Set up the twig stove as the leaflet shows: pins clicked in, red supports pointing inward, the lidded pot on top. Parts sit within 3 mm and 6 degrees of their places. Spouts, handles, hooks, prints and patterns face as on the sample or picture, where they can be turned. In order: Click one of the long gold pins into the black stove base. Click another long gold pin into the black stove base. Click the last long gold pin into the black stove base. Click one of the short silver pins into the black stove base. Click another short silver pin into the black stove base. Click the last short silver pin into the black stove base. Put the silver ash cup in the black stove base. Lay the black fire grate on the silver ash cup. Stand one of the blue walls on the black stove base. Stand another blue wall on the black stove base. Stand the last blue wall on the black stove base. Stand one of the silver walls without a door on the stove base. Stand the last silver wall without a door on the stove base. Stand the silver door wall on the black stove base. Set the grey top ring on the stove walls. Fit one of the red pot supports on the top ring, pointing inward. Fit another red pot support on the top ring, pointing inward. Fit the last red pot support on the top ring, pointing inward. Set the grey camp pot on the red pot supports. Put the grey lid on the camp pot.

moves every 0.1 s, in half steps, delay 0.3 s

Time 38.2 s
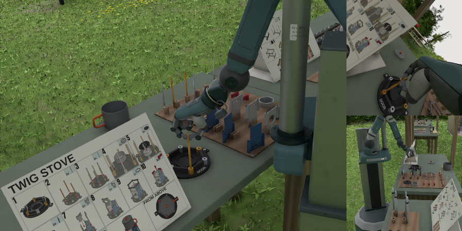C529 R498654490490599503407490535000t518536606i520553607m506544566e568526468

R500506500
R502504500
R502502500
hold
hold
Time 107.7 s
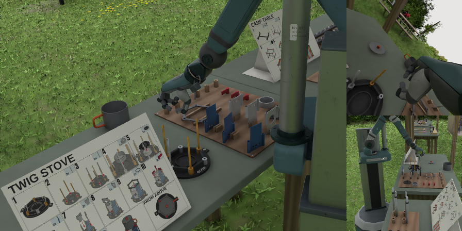C529 R489647521492600505415490553006t518532606i518562608m507544574e567528477

R526506607500518500500
R528504607502518500500
R528504607502518500500
R527506605502516500500
R527506605502516500500
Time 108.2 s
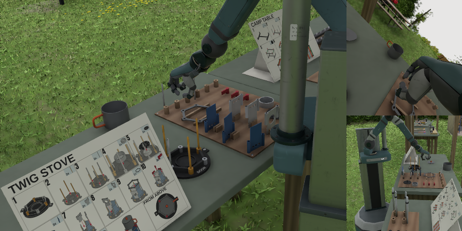C529 R496649549493600506427491567006t518532606i518562608m507544574e567533489

R527506605502516500500
R527506605502516502500
R527506603502514502500
R527506601500512500500
R526506597500512500500
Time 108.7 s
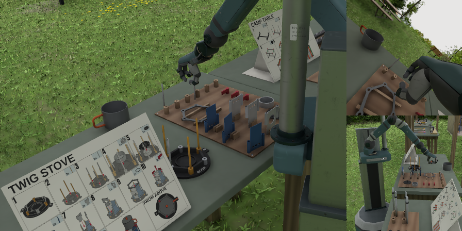C529 R502650578494600507438491578006t518532606i518562608m507544574e568541501

R522504585502510500500
R518502566502508500500
R512502545
R506502523
R504500509502502502500
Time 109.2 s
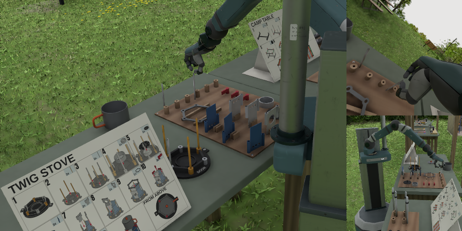C529 R508652603495600508447491584006t518532606i518562608m507544574e569553513

hold
hold
hold
hold
hold
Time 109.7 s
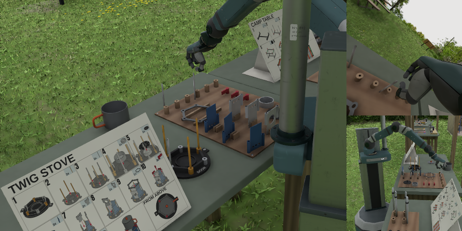C529 R509652608495599509448490585006t518532606i518562608m507544574e569557516

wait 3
R500504500
R498510498
R493518495500498500500
R491524494
R493528495
R495526497
R495516497
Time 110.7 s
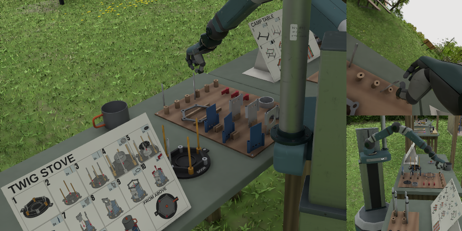C529 R509655607495599509448490585006t518532606i518562608m507544574e569558517

R498508498
R500504498
hold
hold
hold
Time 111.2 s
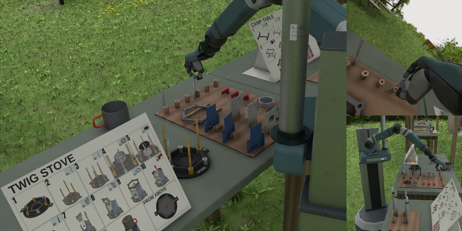C529 R507660606494599509447490584006t518532606i518562608m507544574e567561518

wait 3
R500500500t500505500i501495500
hold
Ri501495500
Ri501495500
Ri501495500
Rt500496500i500497499
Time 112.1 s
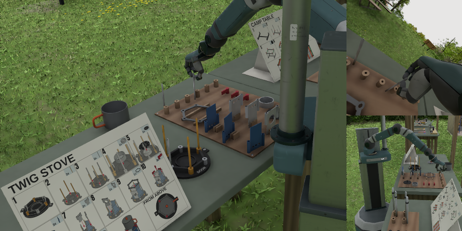C529 R507660606494599509447490584000t518536606i519558608m507544574e567561518

Rt500499499i500499498m500500499
Rt500501498i500499498m500500497
Rt500503499i500497499
Rm500500497
Rt500502500i500497499m500500497
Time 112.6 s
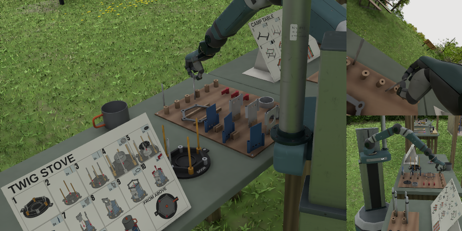C529 R507660606494599509447490584000t518535606i519554607m507544573e567561518

Rt500503499m500500497
Rm500500497
Rt500502499i500498499
hold
R500496500
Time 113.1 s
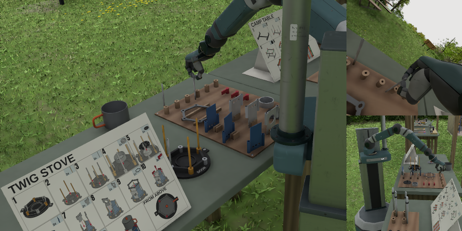C529 R507660606494599509447490584000t518536606i519553607m507544569e567561518

R500490500m500500501
R500478500
R502462500
R501446492500498498500
R496438478
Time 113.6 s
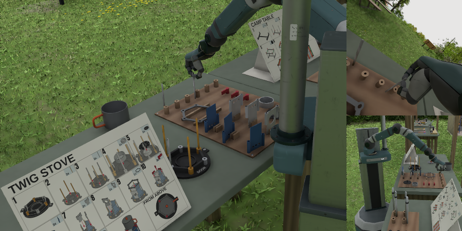C529 R507659606494599509447490584000t517536606i519553608m507544568e567561517

R492444455500496500500
R489464427500492500500
R487484409500490500500
R484498399498490500500
R483504397498488500500
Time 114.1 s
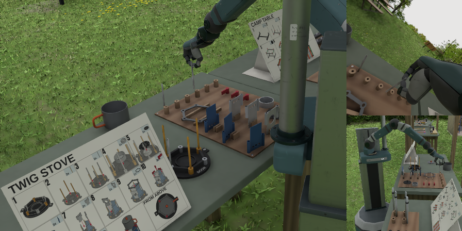C529 R506645599494599509445489583000t517536606i519553608m507544568e569551512

R481506398498486500500
R481506398498486500500
R483508395498486500500t501503499m500500499
R483508395498486500500i501497498
R481506396498484500500m500500498
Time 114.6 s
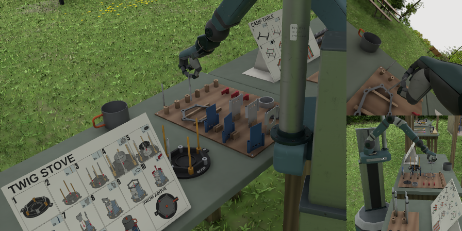C529 R502645572493599508436489576000t517536606i519553608m507544568e570538499

R481506398500484500500t500503499
R481506396498484500500
R481508396498482500500i500498499
R481508396498482500500i500497499
R481506398498482500500
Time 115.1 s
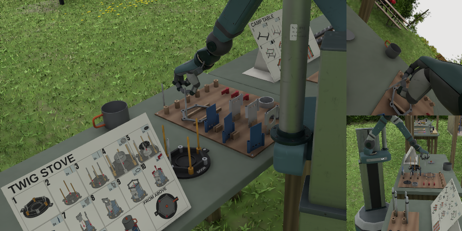C529 R498647544492599507426489566000t518536606i520552607m507544566e570532488

R484506401498482500500
R484504413500484500500m500500499
R487504431500486500500
R491504451498490500500
R495502470t500502500i500498499m500500501
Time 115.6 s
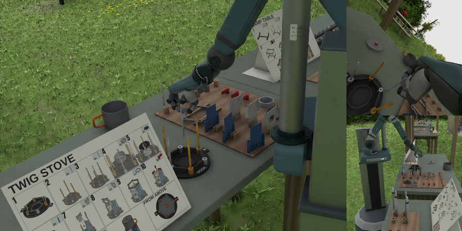C529 R494649518490599504416489553000t518536606i519552608m507544566e569528478

R496500487
Rm500500502
Rt501502499
hold
hold
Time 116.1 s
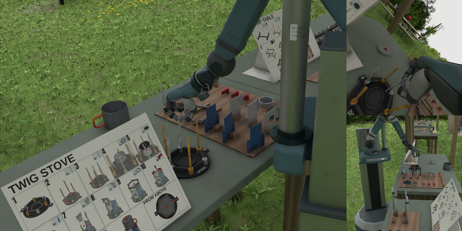C529 R492649509490599503413490548000t517536607i519552608m507544566e568527474

hold
hold
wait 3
R501500504
R500500510
R500502520500504500500
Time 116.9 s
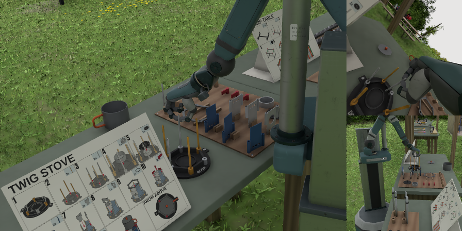C529 R492649509490599503413490548000t518536607i519552608m507544567e568527474

R499504529500506500500
R498506535500508500500
R498510535500508502500
R501516526
R501522516500502500500
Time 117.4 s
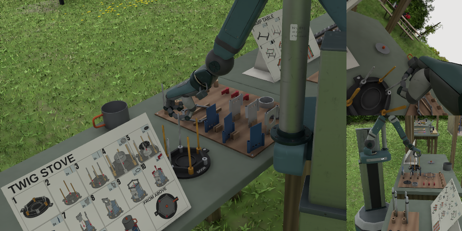C529 R492650513490599503414490550000t518536607i519552608m507544567e567528476

R499522508500502500500
R500518502
R502512500
R502506500
hold
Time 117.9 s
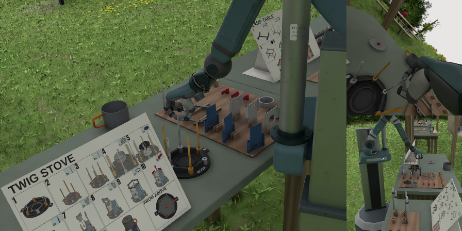C529 R491655519490599504416489554000t518536607i519552608m507544567e564531480

R500500500
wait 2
R500502500
R500504500
R500508500
R500508500
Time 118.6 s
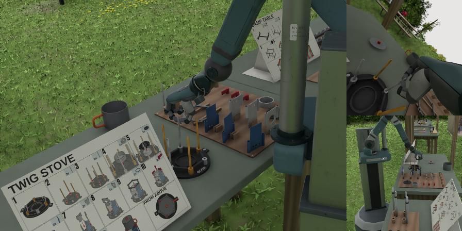C529 R491656519490599504416489554000t518536607i519552608m507544567e563532480

R500506500
R502504500
hold
hold
hold
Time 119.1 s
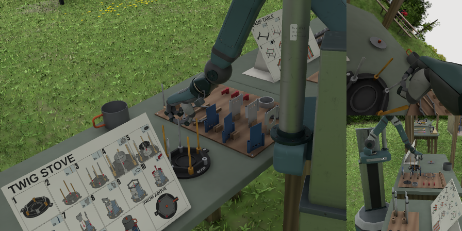C529 R491658519490599504416489554000t518536607i519552608m507544567e562533481

R500502500t500504498i501496497m500500501
R500506500t500508496i501493495m499500500
R500512500t501510495i502491494m500500498
R500516500m500500497
R500514498t501511495i502490494
R500516500t502513494i503488493m500501498
Rt502515492i503487491m500501498
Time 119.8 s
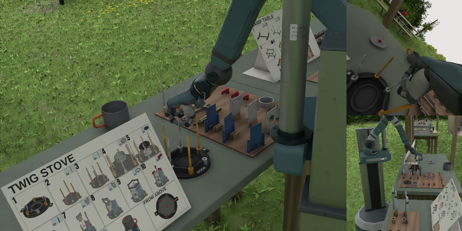C529 R491660519490599504416489554000t517536606i519552607m506544567e561534482

Rt502517491i503485490
Rt503518489i504483488
Rt503520488i504482487
hold
R502506500
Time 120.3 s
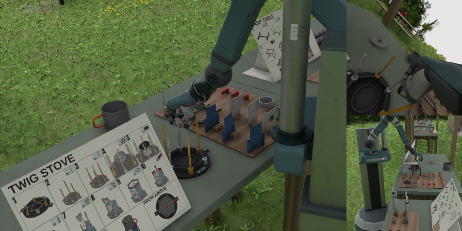C529 R491661519489599504416489554000t518537605i519552607m507545563e560535482

R502502500
R502500502
R502496502
hold
Rt503517489i504484488m500500499
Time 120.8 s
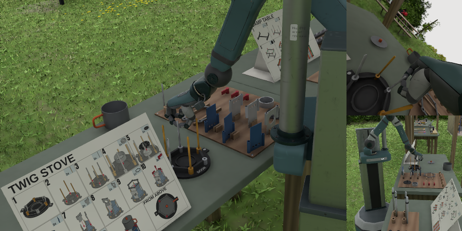C529 R491660518489599504416489554000t518537606i519552607m507545563e560535482

Rt502513492i503488491m500501498
Rt501509495i502491494
hold
R500496500m500500501
hold
R500502500
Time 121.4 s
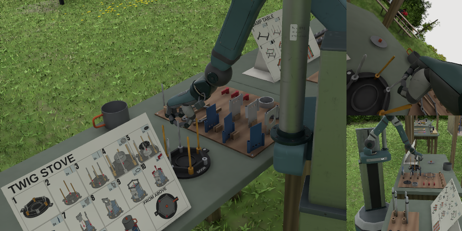C529 R491660519490599504416489554000t518537607i519552608m507546561e561534482

R500510500
R500514500
R502518500t501510494i502490494
R502522500t502512493i503488493
R500516500t502513492i503489492
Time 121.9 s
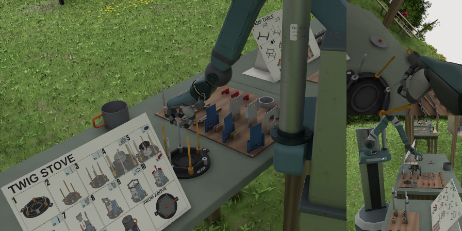C529 R491660519489599504416489554000t518537606i519552608m507546562e560535482

Rt502515491i503487491
Rt503517489i504485489
Rt503518487i504484487
hold
Rt503520486i504482486
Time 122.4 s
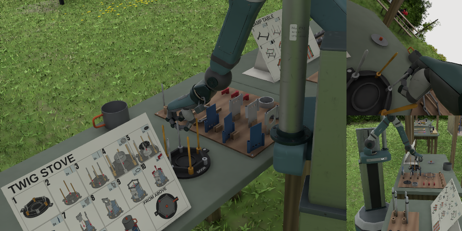C529 R491663519490599504416490554000t518540605i520549606m507546562e559537483

hold
R502498498
Rt503521486
R499496496t503520486i504483486
R499496494t503519487i504484487
Rt503517489i504485489m500499501
Rt503517488
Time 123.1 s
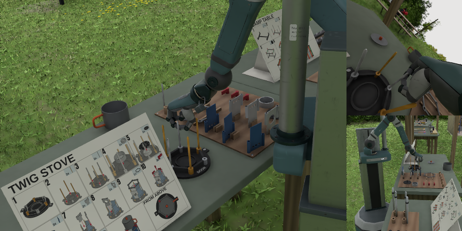C529 R492663519490599504416490554000t518540606i520550607m507546562e559536483

Ri504485489m500499501
Rt504521485i505481484m500500501
Rt504520485
R500502500t502514490i503487490m500500502
Rt501502497i500501497m500497504
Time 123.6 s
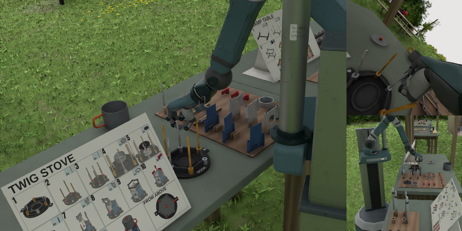C529 R491663519490599504416490554000t517541606i519550607m507545563e559536483

Rt500493501i498511500m500499505
Rt500490502i498511501m499500509
Rt500489503
R502500498t500491501
Rt500494499m500500502
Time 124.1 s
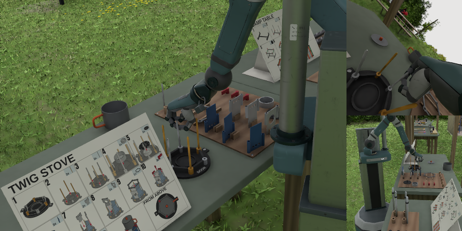C529 R491663519490599504416489554000t518537606i518558607m507543569e559536483

hold
hold
hold
Rt500499500
Rt500500499
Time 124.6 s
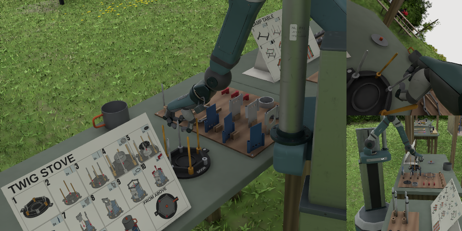C529 R491663519490599503416490554008t518530606i518561608m506543574e559537483

hold
Rt500501500
Rt499500500
Rt499500500
hold
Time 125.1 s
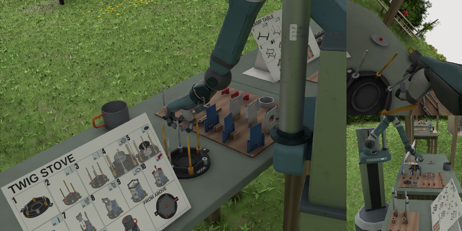C529 R491663519490599503416490554006t518531605i518561608m506543574e559537483

hold
hold
hold
hold
Rt497499500
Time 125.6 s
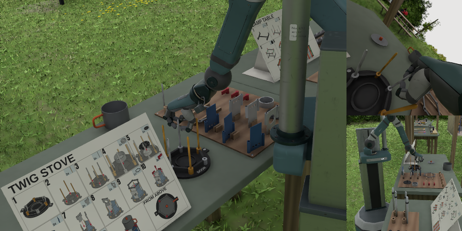C529 R491663519490599504416490554005t518533605i518561608m506543574e559537483

hold
hold
R497494486500498500500t497498500
R497490486502496500500
R497484486502494500500t497497500
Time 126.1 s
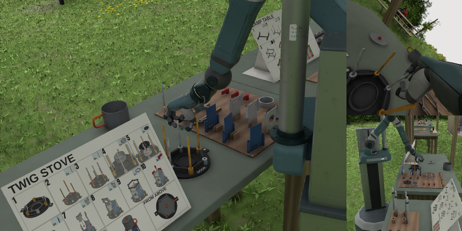C529 R491663520490599504417490554004t518533605i518561608m506543574e559537483

R498482488502496500500
R497486492502496500500t499497501
R497490494t502500501
Rt502502501
Rt502502501
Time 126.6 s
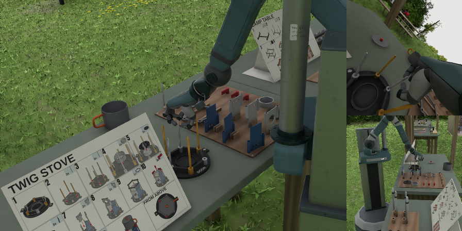C529 R491660518491599505415490551006t515531605i518561608m506543574e560535482

R500500500
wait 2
Rt500503500i500496500
Rt501504500i501495500
Rt500504500i501495500
Rt500503500i501494500
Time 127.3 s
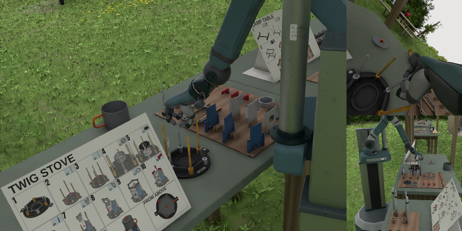C529 R491659518491599505414490551005t517532607i518561608m506543574e561534481

Ri501495500
Rt500502500i500495500
Rt500499499i500499499
Rt500501498i500498498m500500497
Ri501498497
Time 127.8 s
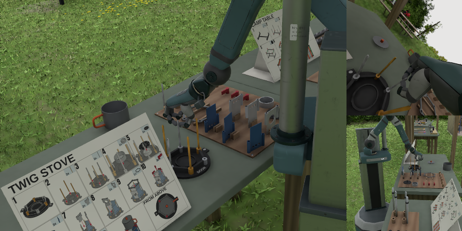C529 R491659518491599505414490551000t518536607i519555609m506543574e561534481

Rt501504498i501496498m500500497
Rm500500497
Rm500500497
Rm500500497
Rm500500497
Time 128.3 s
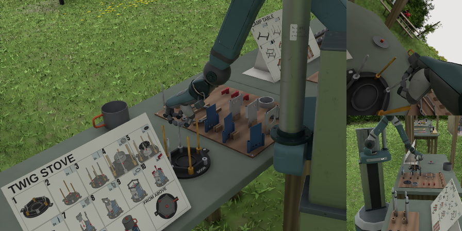C529 R491659518491599505414490551000t517536606i519553607m506543572e561534481

Rm500500497
Ri500496498m500501498
R500502500t501509496i501492496
R500504500t502514492i503487491
R500506500t502517490i503485489m500500499
R502512500m500500498
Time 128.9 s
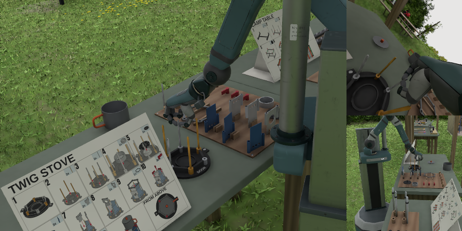C529 R491659518491599505414490551000t518536606i519553608m506544566e561534481

R502516500
R502518500t502516491m500501498
Ri503484490
hold
hold
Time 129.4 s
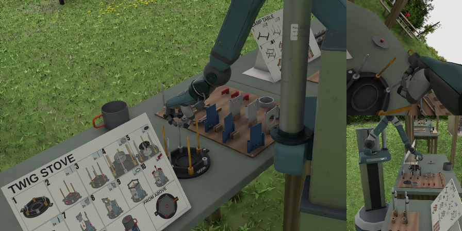C529 R491660518491599505414489551000t518537605i519553607m506544564e560535481

R502512498
R502510498
R504504499
R504500499
R502496500
hold
R502496498
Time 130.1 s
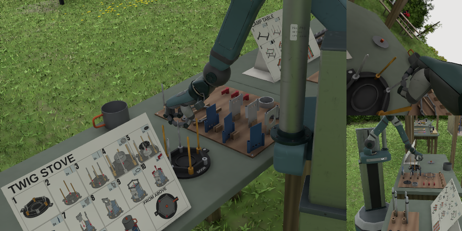C529 R491660518491599505414490551000t518537606i519553608m506545563e560535481

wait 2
R502498500t501509495i502491494
R502500500t500499500i500499500
Rt500498500i500502500
Rt500495500i499504500
Rt500492501i499509499m500500502
Rt500495500i499509499m500499506
Rt500499500i499506499m500500506
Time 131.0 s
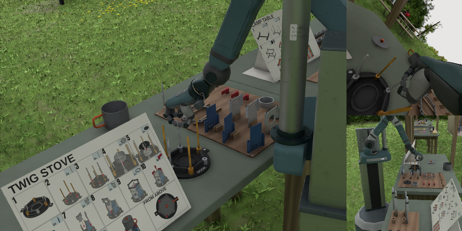C529 R491660518491599505414490551000t517536606i519554609m506545563e561534481

Ri500501500m500500506
Rt500502500m500499505
R500494500
R500484500m500499503
R502468500m500500502
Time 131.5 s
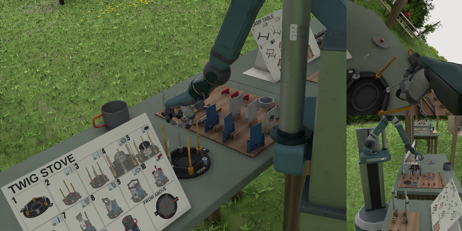C529 R491660518491599505414490551008t517531607i518563608m506545569e561534481

R501454504
R496452531500506500500
R491458561500510500500
R487476586500514500500
R486492600500514500500
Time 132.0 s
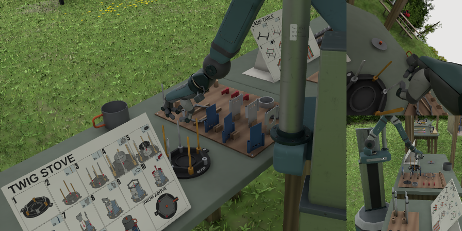C529 R491653518491599505414490551005t517532607i518562608m506543574e564531479

R485504606500514500500
R485508608500514500500
R487510608500514500500
R489510608502512500500
R487510606502512502500
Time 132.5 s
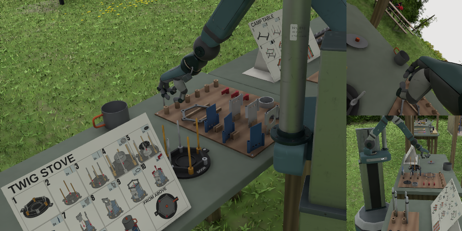C529 R487648541492600506421490561005t517532607i518562608m506543574e564534487

R487510606502512502500
R489508604502510500500
R487508598502510500500
R490508579500508502500
R493506560502506502500
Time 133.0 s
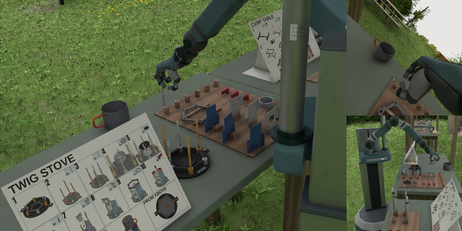C529 R483651570493600506429490570005t517532607i518562608m506543574e560547500

R496502535
R499500518
hold
hold
hold
